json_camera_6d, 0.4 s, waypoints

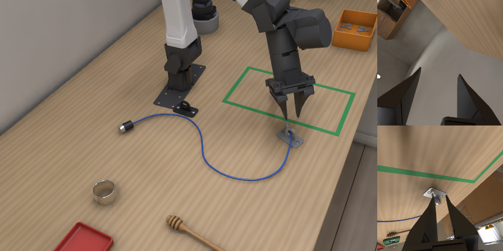R 229 -27 885, 24 94 25, 97 -22 -10, 24. L 482 -513 1266, 91 36 -21, 30 -23 92, 75. Camera 644, -6 -73 -68
{"right": {"position": [0.229, -0.027, 0.885], "rotation": [0.040, -0.270, 0.962, 0.971, -0.218, -0.101], "gripper": 0.024}, "left": {"position": [0.482, -0.513, 1.266], "rotation": [-0.284, 0.904, 0.320, 0.303, -0.232, 0.924], "gripper": 0.075}}

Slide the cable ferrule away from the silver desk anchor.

{"right": {"position": [0.224, -0.010, 0.895], "rotation": [0.042, -0.278, 0.960, 0.942, -0.308, -0.131], "gripper": 0.024}, "left": {"position": [0.482, -0.513, 1.266], "rotation": [-0.284, 0.904, 0.320, 0.303, -0.232, 0.924], "gripper": 0.075}}
